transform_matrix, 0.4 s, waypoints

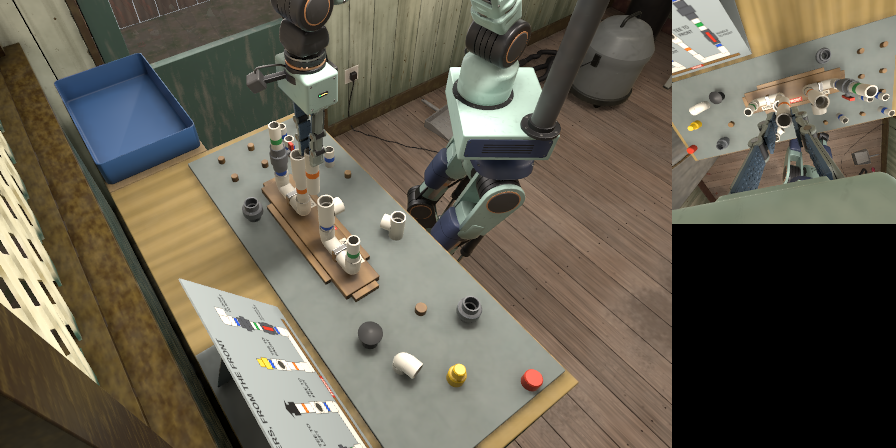R 434 358 319, 1 1 -100, 59 -81 0, 25. Base. Camera 362 1001 926, 3 -61 -79, -100 -3 -1
matrix: 0.809 0.588 0.013 0.434 0.588 -0.809 0.005 0.358 0.014 0.003 -1.000 0.319; gripper: 0.025
base: 0.000 0.000 0.000

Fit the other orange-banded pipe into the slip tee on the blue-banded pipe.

matrix: 0.809 0.588 0.003 0.411 0.588 -0.809 0.003 0.364 0.005 -0.001 -1.000 0.315; gripper: 0.000
